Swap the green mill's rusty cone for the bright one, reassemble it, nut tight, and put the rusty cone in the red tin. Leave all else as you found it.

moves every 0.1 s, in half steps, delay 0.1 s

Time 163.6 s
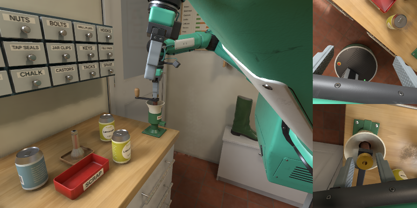C519 R502554441500600500467500406040e579484491 L497513350481598499495500600110e503478260

R502498500498614500500
R502500500498614500500e502470480
R502500500500614500500
R502498500500616500500
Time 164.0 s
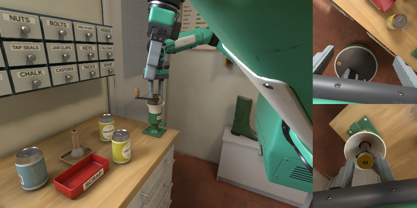C519 R502554441500600500408500461040e580477487 L497513351481598499495500600110e503478260

R502498500500614500500
R504498500500598500460
R502498500500520500500e499492492
R502498500500436500500
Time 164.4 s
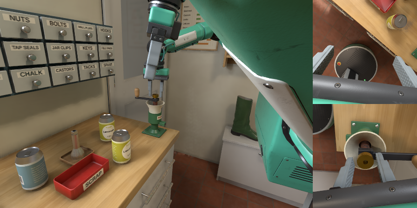C519 R502554441500600500405500532030e580472483 L497513350481598499495500600110e503478260

R504498500500392500500
R504498500500382500500
R506498499500384500500e492536523
R506498497500384500500
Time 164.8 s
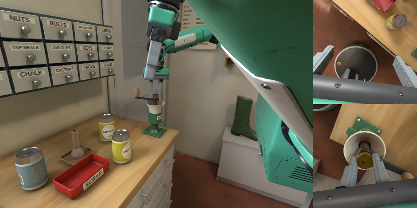C519 R501554441500600500408500460027e579479489 L497513351481598499495500600110e503478260

R506498497502384500500
R506498499502382500500
R506498499500382500500e491532515
R506498499500382500500
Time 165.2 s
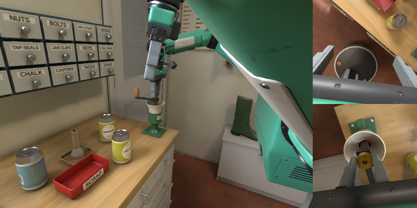C519 R501554441500600500469500405027e578486493 L497513350481598499495500600110e503478260

R506498499502384500500
R506498499502384500500e491528509
R506498499502384500500
R506498499502384500500
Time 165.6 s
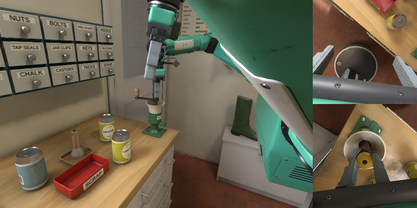C519 R501554441500600500549500413027e577491495 L497513350481598499495500600110e503478260

R506498499502384500500e491526507
R506498499502384500500
R506498499502384500500
R506498499502384500500e492524505
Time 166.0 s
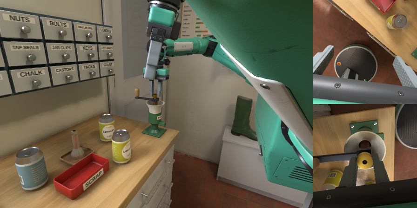C519 R501554441500600500598500478027e576497497 L497513350481598499495500600110e503478260

R506498499500384500500
R504498500500384500500e492522505
R504496500502384500500
R504496500500384500500
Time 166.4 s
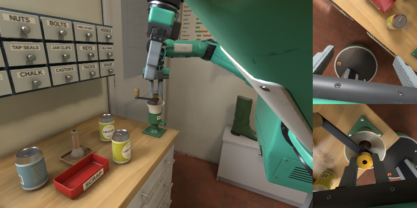C519 R501554441500600500582500558027e575501498 L497513350481598499495500600110e503478260

R504494500500384500500e494518503
R504494500500384502500
R504494500502386502500
R504496500502394500500e494514501
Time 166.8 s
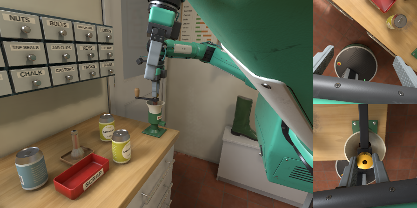C519 R502553441499600500512500599027e574505499 L497513350481598499495500600110e503478260

R504496500500432498500
R504496498500474500500
hold
R504498500500500500500
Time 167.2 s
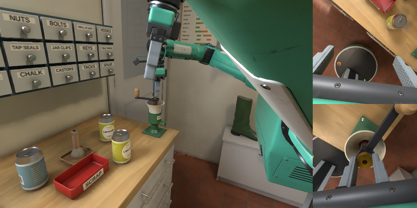C519 R502553441500600500471500596027e574506499 L497513351481598499495500600110e503478260

R504494500
R504476500
R502458496
R498462484
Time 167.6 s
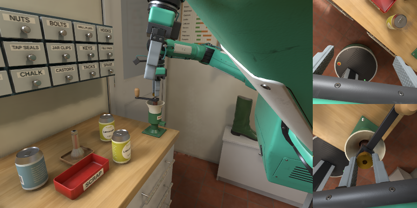C519 R502550441500600500471500596027e574504498 L497513351481598499495500600110e503478260

R491482469
R483516450
R479548434
R478570428
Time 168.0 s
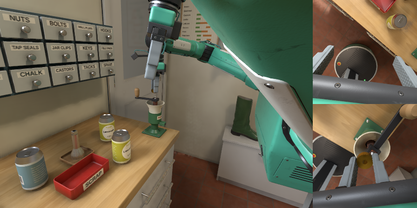C519 R499550433500600500471500596027e567504493 L498513350481598499495500600110e503478260

R479580432500498500500e448528465
R481588438
R484592443
R485598451
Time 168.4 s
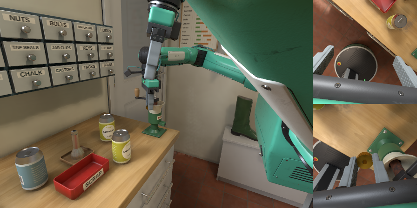C519 R494567419501600501470500596027e556512486 L497513350481598499495500600110e503478260

R488598461498500502500
R493598471
R496590480e480548486
R499570490e487534489
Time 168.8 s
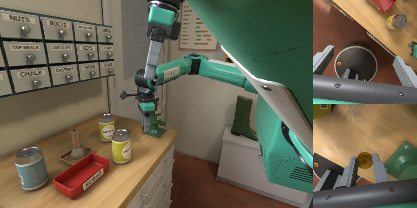C519 R491588412500600500470500596027e550522482 L497513350481598499495500600110e503478260

R500548498
R502534500
R502524500
R502512500
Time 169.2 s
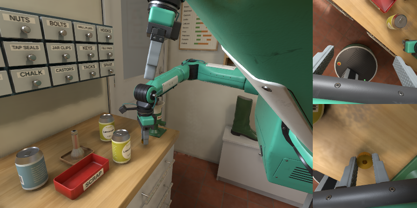C519 R491599411500600500470500595027e549527481 L497513350481598499495500600110e503478260

hold
R504498502
R504498502
hold
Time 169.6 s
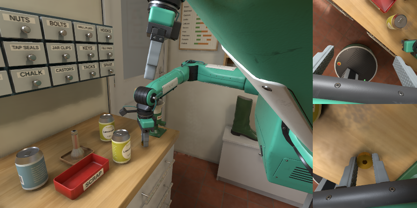C519 R491600411500600500470500595027e549527481 L497513350481598499495500600110e503478260

hold
R502498500500498500514
hold
hold
hold
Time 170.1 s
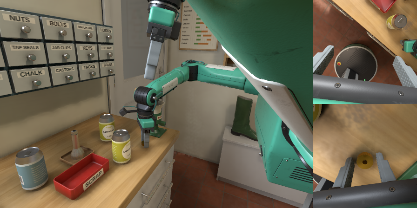C519 R491600411500600500470500595041e549527481 L497513350481598499495500600110e503478260

R502484502500504500505
R502456502500508500500
R504426504500514500500
R505406508500524500500
